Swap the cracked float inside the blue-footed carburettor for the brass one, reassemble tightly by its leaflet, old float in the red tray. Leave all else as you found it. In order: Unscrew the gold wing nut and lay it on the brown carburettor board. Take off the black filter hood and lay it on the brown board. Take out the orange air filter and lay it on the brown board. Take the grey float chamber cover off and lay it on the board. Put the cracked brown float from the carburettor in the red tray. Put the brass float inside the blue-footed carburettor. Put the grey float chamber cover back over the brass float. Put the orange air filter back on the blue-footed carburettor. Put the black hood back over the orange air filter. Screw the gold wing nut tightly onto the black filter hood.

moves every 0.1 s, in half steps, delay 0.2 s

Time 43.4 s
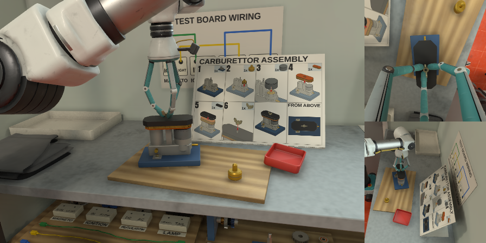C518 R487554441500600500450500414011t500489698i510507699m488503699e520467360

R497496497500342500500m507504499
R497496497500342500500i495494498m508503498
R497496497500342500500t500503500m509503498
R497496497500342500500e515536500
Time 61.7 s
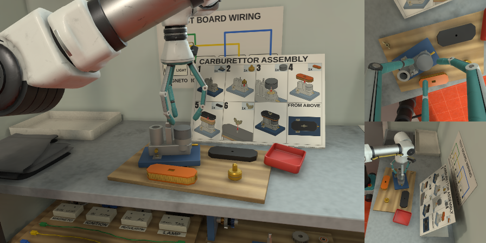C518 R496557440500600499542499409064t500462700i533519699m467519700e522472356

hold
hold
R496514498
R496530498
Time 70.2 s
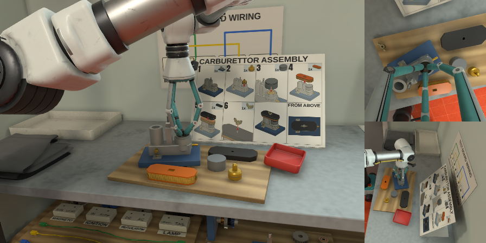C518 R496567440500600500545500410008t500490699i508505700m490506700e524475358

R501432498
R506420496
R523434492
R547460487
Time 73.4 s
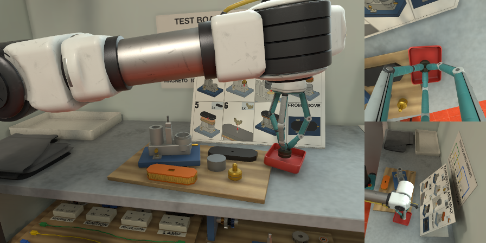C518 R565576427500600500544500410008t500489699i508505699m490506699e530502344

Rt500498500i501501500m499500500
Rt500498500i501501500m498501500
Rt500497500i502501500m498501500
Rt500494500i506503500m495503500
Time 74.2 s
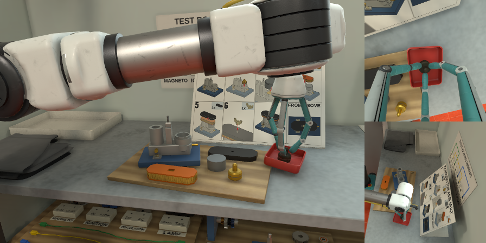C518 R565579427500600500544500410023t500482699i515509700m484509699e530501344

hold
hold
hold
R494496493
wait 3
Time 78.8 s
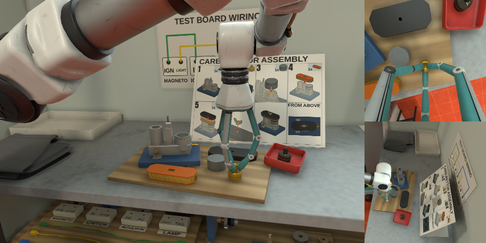C518 R527579408500600500545500410009t500490700i510506700m490506700e518476324

R496476500
R489454506t500506498
R471428527
R449414550
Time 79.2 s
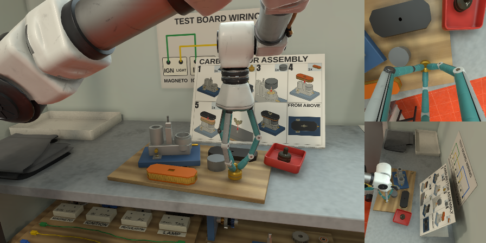C518 R527579408500600500545500410008t500491699i509505699m491506699e518476324

R424418577
R408430596
R403444598e539528594
R408454596e524498599
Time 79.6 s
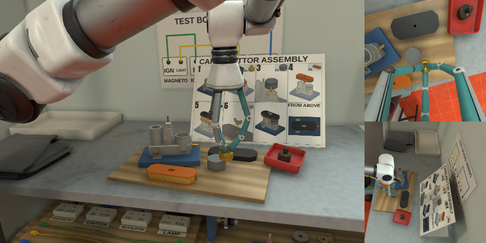C518 R521567414500600500545500411008t500491699i509505699m491506699e519475327

R414460587e498454599
R417464584e483432597
R425478575
R445498555
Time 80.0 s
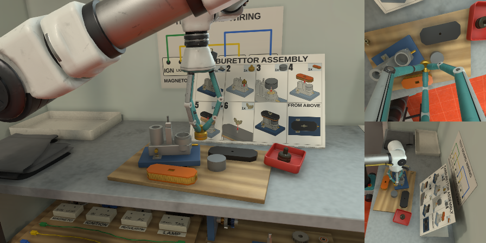C518 R507559429500600499544499410008t500491699i509505699m491506699e523474343

R465510533
R483510515
R491504505
hold
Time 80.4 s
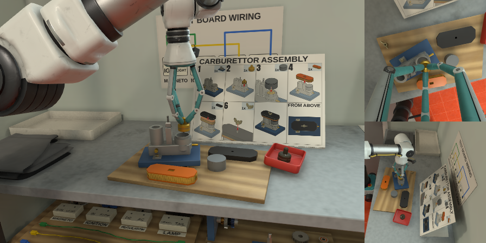C518 R498558439500600499545499411008t500491699i509505699m491506699e519465356

R496498498502500501500
hold
hold
R499508497
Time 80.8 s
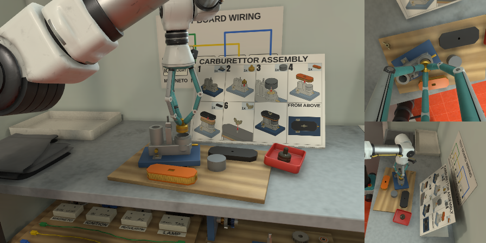C518 R496559440500600500545500411008t500491699i509505699m491506699e519465356

R497518497
R496528498
R496532498
R496532498
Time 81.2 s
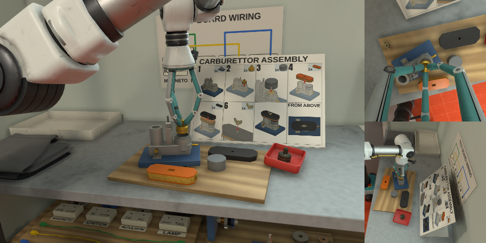C518 R496559440500600500545500411008t500491699i509505699m491506699e520466356

R496528498t500504499i493496498m507496498
R498518499501500498500t500501499i498499499m502499499
Rt500499500i501500500m499500500
Rt500499500i501501500m499501500
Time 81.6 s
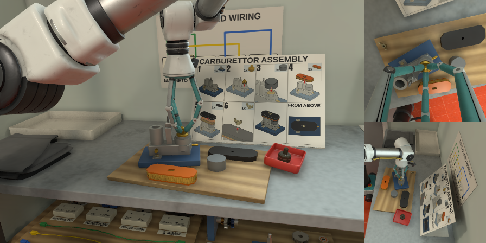C518 R496565440499600500545500411008t500490699i509505700m491506699e520467358

Rt500498500i501501500m498501500
Rt500498500i502501500m498501500
Rt500495500i504502500m496502500
Ri504502500
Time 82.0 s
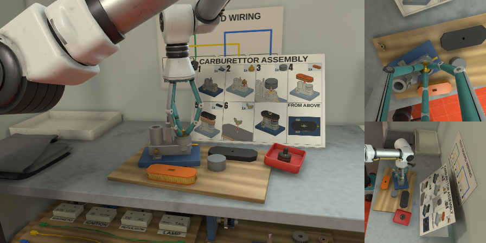C518 R496567440500600500545500411012t500489699i511506700m489507700e520467358

Rt500497500
hold
hold
hold
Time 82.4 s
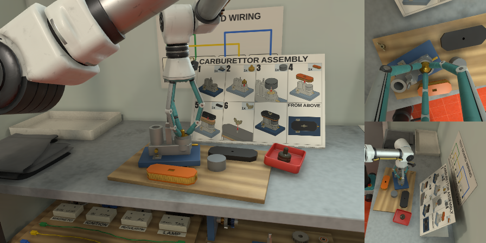C518 R496567440500600500545500411021t500483699i515509700m485509700e520467358

R496480498
R499462497
R503448493
R512450486t500497501i502502500m497501500
R529472471t500491501i507504500m493504500
R549498455t500486500i511507500m489507500
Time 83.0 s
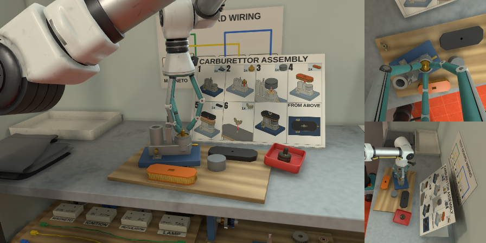C518 R497563440500600500545500410022t500483699i515508700m485509700e520466357

R572524437t500484500i514508500m486508500
R586542425t500488500i511506500m489506500
R583558426t500494500
R570568436498500499500
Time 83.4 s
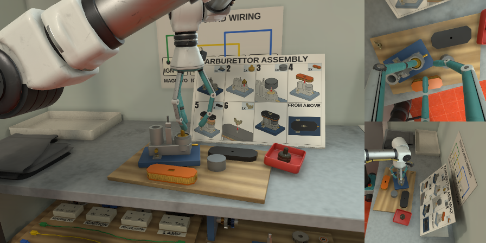C518 R504561434500600501544501410050t500468700i527516700m473516700e522472347

R546566457
R527554472
R510534487
hold
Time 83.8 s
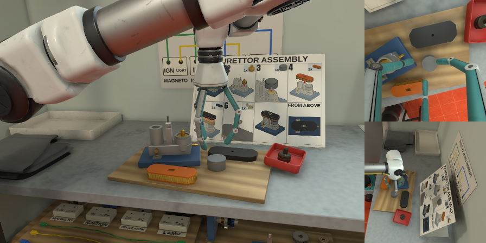C518 R516571424499600501544501410063t500462700i533519700m467519700e524481336

hold
hold
hold
hold
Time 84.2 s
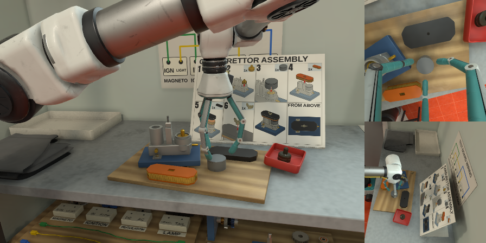C518 R518575422500600500544500410063t500462700i533519700m467519700e524482335

R498514499
R498530499
R498540499
R498538499
R498526499
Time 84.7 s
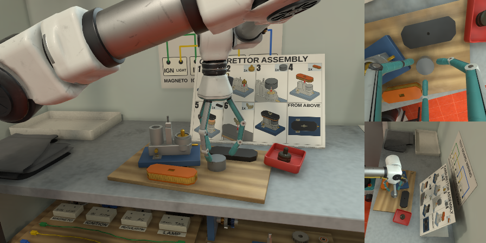C518 R518577422500600500544500410063t500462700i533519700m467519700e524483336

R496514498
hold
Rt500503500i497498500m503498500
Rt500506500i495497500m505497500
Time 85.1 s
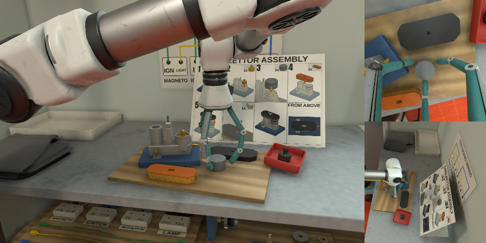C518 R518582423500600500544500410063t500462700i533519700m467519700e525485337

hold
Rt500506500i495497500m505497500
Rt500506500i495497500m505497500
Rt500506500i495497500m505497500
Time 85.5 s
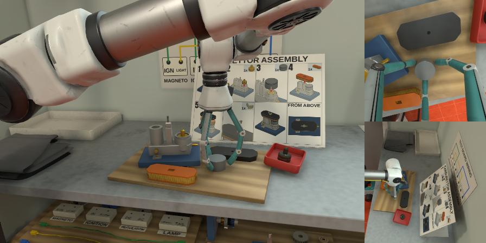C518 R518583422500600500544500410053t500467700i529516700m471516700e525485337

Rt500502499i497499499m502499499
Rt500511497i486492496m514492496
Rt500521494i475485491m525485491
Rt500526491i468481487m533481487
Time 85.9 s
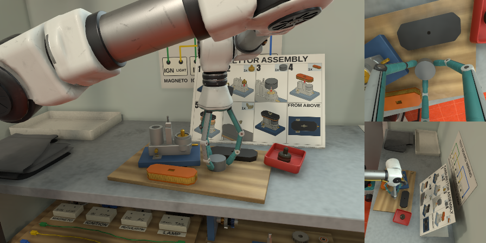C518 R518583422500600500544500410047t500470700i526515700m474515700e525485337

R498494499t500525492
R496478500
R492458503t500523493i469480487
R482428512
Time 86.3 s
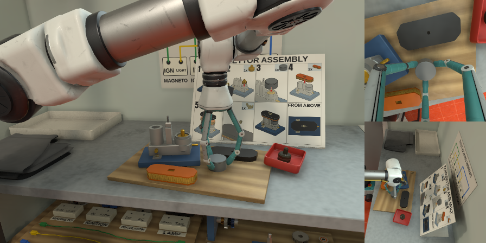C518 R518583422500600500544500410043t500474698i524515699m475515699e525485337

R468406524e497482507
R449394539e500482530
R430396553e500470552
R417410563e494452571
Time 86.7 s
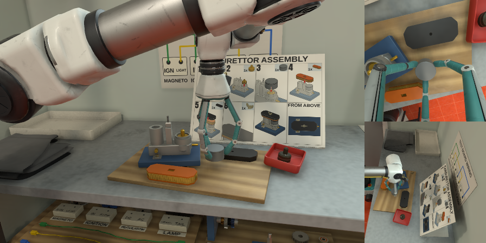C518 R516574424500600500544500410043t500473698i524515699m475515699e525483337

R413432568e484432580
R420466562
R435498551
R456522532
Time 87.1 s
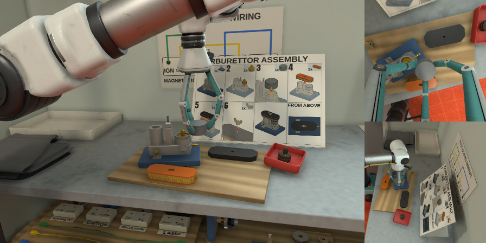C518 R507561432501600500544500410043t500473698i524515699m475515699e523475347

R476530516
R489524506
hold
hold
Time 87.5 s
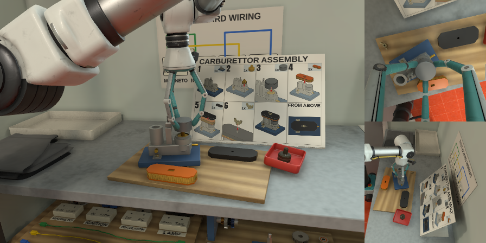C518 R497561440501600500544499410043t500473698i524515699m475515699e521469356

hold
hold
R496502498
R497506501
R497510501
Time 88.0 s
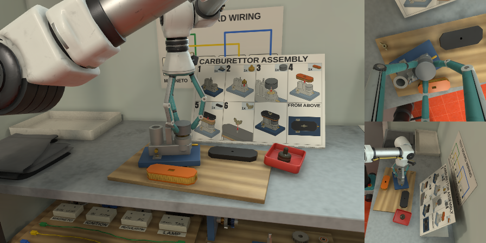C518 R496563440500600500544500410043t500473698i524515699m475515699e521469357

R497508501
R497506501t500522494i469479487m533481487
R497502501
hold
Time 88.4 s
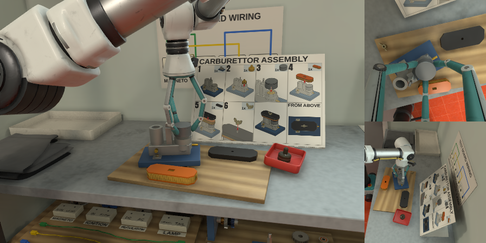C518 R496565441500600500544500410043t500473698i524515699m475515699e521469358

R496498500
R494498498
R493498495
R496498494
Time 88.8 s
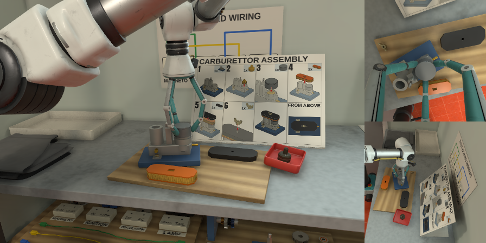C518 R496565441500600500544500410043t500473699i524514699m476515699e521469358

R499500493
R502500494
hold
R502498501i468481487
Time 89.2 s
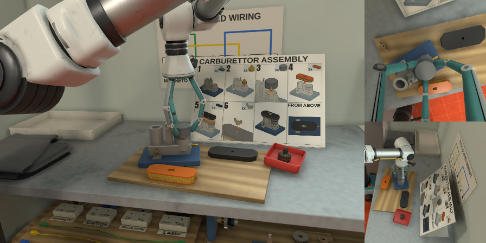C518 R496565440500600500544500410043t500473699i524514699m476515699e521469358

hold
R498498504
hold
R496498500
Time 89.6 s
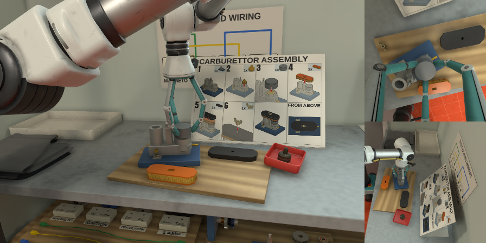C518 R496565440500600500544500410043t500473699i524514699m476514699e522470357

hold
R494496498
hold
R497496497
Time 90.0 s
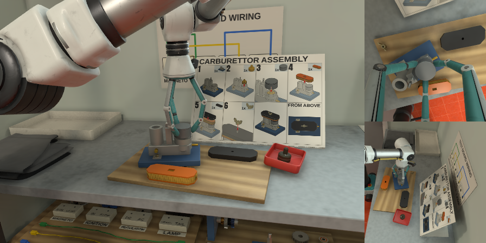C518 R496565441500600500544500410043t500473699i524514699m476514699e521470358

hold
R499500497
R498502499
R498506499
R498506499
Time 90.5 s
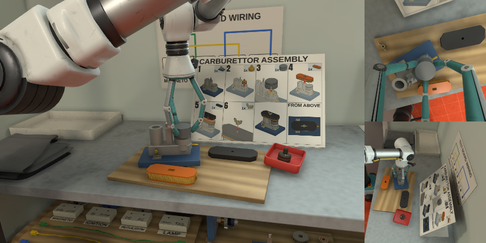C518 R496565440500600500544500410043t500473699i524514699m476514699e521470357

R498508499
R496510498
R498512499
R498512499
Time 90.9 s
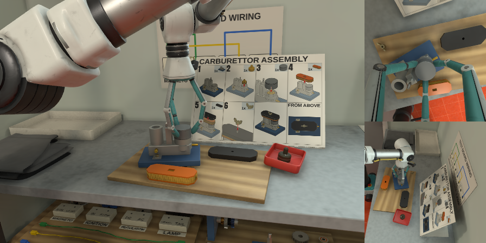C518 R496566440500600500544500410043t500473699i524514699m476514699e522470358

R498512499
hold
R498506499
R498500499
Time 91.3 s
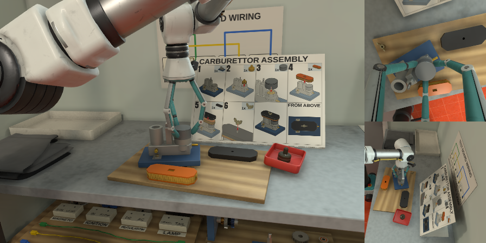C518 R496567440500600500544500410042t500473699i524514699m476514699e522470358

R498496499
R498492499
hold
hold
hold
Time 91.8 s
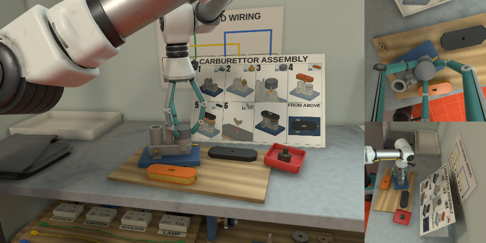C518 R496567440500600500544500410043t500473699i524514699m476514699e522470358

Rt500512497i484490495m517490495
Rt500501500i500500501m500500501
Rt500499500i501500500m499500500
Rt500499500i501500500m499501500
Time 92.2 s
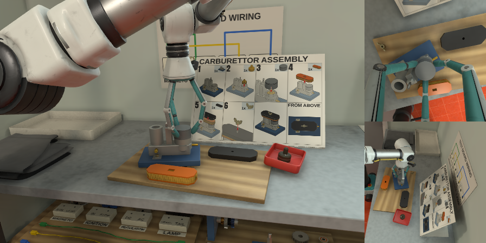C518 R496566440500600500544500410043t500472699i524514699m475514699e522470358

Rt500498499i501500499m499501499
Rt500498499i502501499m499501499
Rt500493501i506503500m495503500
Rt500494501i506503500
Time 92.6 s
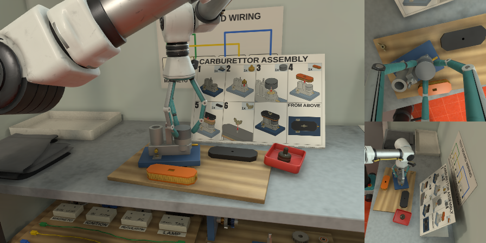C518 R496566441500600500544500410048t500470699i526515700m473516700e522470358

hold
Rm499500500
R497488497t500499500
R497470497
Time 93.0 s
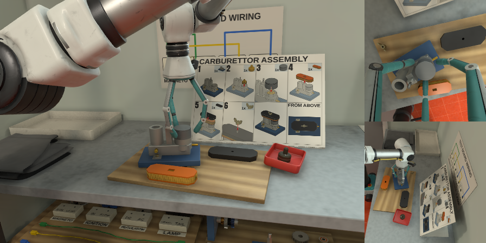C518 R496566441500600500544500410061t500463699i532518699m468519700e522470358

R495444491
R492420482
R486416462500516500500t500494500i505503500m495503500
R479430437500546500500t500491500i508505500m492505500
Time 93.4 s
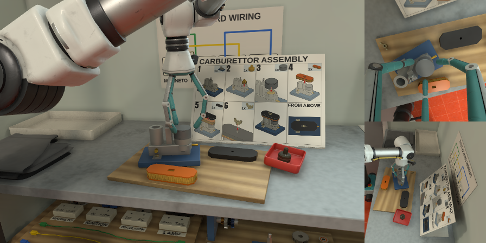C518 R496561440500600500544500410062t500463699i532518699m468519700e521469357

R470462411500576500500m493504500
R465498388500598500500
R461536380497606501500
R463570387497600501500e486518405
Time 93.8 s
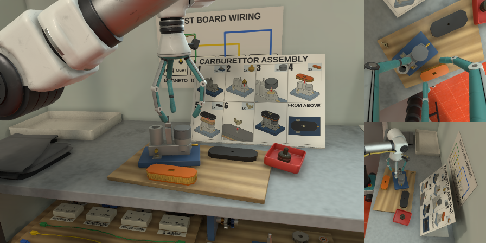C518 R493551430500600501520501402079t500454699i540523699m461523700e520468347

R467594408497580501500
R475608435
R482602460
R490582478
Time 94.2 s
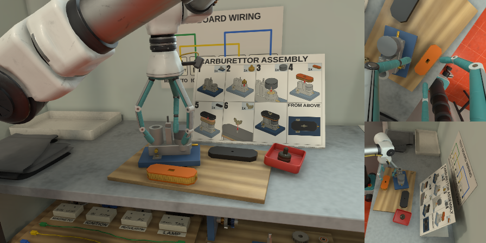C518 R489563413500600501469501405080t500454699i540523699m460523700e518471332

R493554491500504500500
R497528497
hold
hold
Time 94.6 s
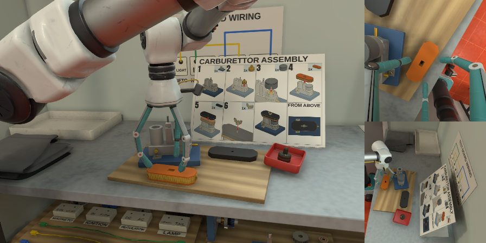C518 R487575409500600500463500407080t500454699i540523699m460523700e520474331

hold
hold
R496514500
R496530500
R496540500
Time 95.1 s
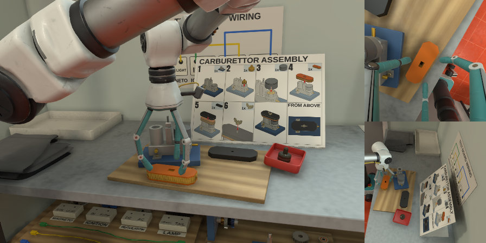C518 R487577409500600500463500407080t500454699i540523699m460523700e520475331

R498540499t500503500i498499500m502499500
R498528499t500508500i493496500m507496500
Rt500501500i499499500m501499500
Rt500505499i493496499m507496499
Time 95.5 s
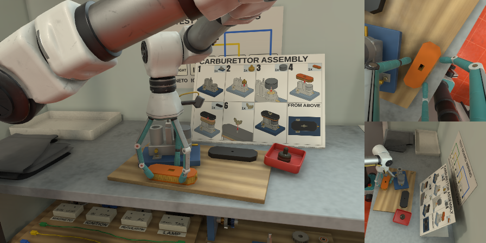C518 R487583409500600500463500407077t500456699i539523699m461523700e522478334

Rt500508499i491494499m510494498
Ri491495499
Rt500508499i493495499m507495499
Rt500509499m504495499
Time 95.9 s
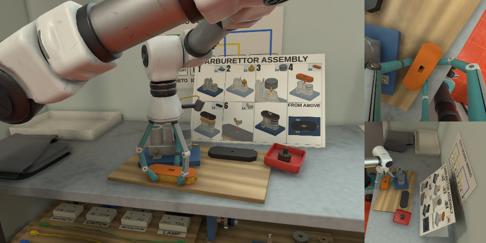C518 R487584409500600500463500407061t500461699i531518699m470518699e522479334

R496494498i496495499
R496478500t500508499i497495499
R497454501
R498418510i497494499m503494499
R497388523500498500500
